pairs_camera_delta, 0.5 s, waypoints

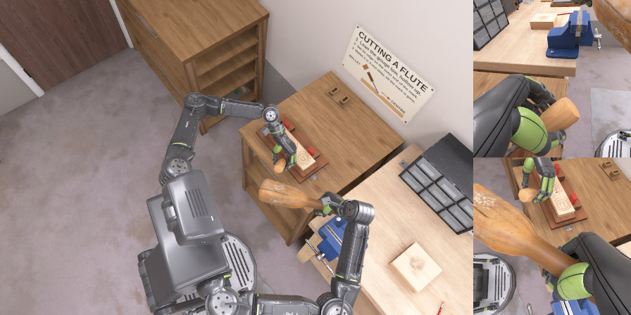R 290 196 1221, -39 59 71, 12 -73 67, 0, tips 17 48 120, 21 54 124, 6 43 120, -11 43 119, -27 49 109. L 182 30 1413, -20 80 57, -89 -38 23, 32, tips 14 -22 124, 22 -70 125, 4 -69 125, -13 -65 122, -27 -66 109. Base. Camera 2278, -2 -42 -91

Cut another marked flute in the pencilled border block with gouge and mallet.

R: position x=+9 y=-7 z=-6 rotation rx=+0.0 ry=-1.8 rz=+0.2 thumb thumb_x=+1 thumb_y=+31 thumb_z=-19 index index_x=-3 index_y=-32 index_z=-19 middle middle_x=-1 middle_y=-3 middle_z=-2 ring ring_x=+0 ring_y=+0 ring_z=+0 little little_x=+0 little_y=+0 little_z=+0 | L: position x=+3 y=-3 z=-1 rotation rx=-1.7 ry=-1.5 rz=-0.3 grip=-15 thumb thumb_x=+5 thumb_y=-37 thumb_z=-14 index index_x=-1 index_y=+20 index_z=-6 middle middle_x=+0 middle_y=+9 middle_z=-3 ring ring_x=+1 ring_y=+6 ring_z=-2 little little_x=+0 little_y=+0 little_z=+0 | base forward=+0 left=+0 turn_left=+0.0
